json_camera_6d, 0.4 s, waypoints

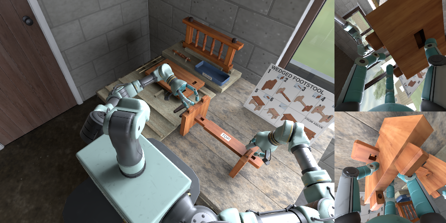R 386 167 940, -26 39 88, -64 -75 14, 16, tips 0 -35 146, 4 4 146, -6 4 146. L 137 -51 1071, 67 71 -22, -20 46 87, 70, tips 0 88 144, 18 -11 147, -17 -11 147. Base. Camera 1790, 2 -63 -78
{"right": {"position": [0.386, 0.167, 0.940], "rotation": [-0.720, 0.531, -0.447, -0.643, -0.753, 0.139], "gripper": 0.016, "thumb": [0.000, -0.035, 0.146], "index": [0.004, 0.004, 0.146], "middle": [-0.006, 0.004, 0.146]}, "left": {"position": [0.137, -0.051, 1.071], "rotation": [-0.716, 0.538, -0.444, -0.197, 0.455, 0.868], "gripper": 0.070, "thumb": [0.000, 0.088, 0.144], "index": [0.018, -0.011, 0.147], "middle": [-0.017, -0.011, 0.147]}, "base": [0.000, 0.000, 0.000]}

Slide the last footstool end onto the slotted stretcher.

{"right": {"position": [0.385, 0.167, 0.943], "rotation": [-0.718, 0.534, -0.446, -0.641, -0.757, 0.128], "gripper": 0.027, "thumb": [0.000, -0.006, 0.134], "index": [-0.027, -0.016, 0.116], "middle": [0.024, -0.014, 0.118]}, "left": {"position": [0.122, -0.065, 1.080], "rotation": [-0.716, 0.536, -0.447, -0.196, 0.460, 0.866], "gripper": 0.069, "thumb": [0.000, 0.089, 0.144], "index": [0.017, -0.010, 0.147], "middle": [-0.017, -0.010, 0.147]}, "base": [0.000, 0.000, 0.000]}
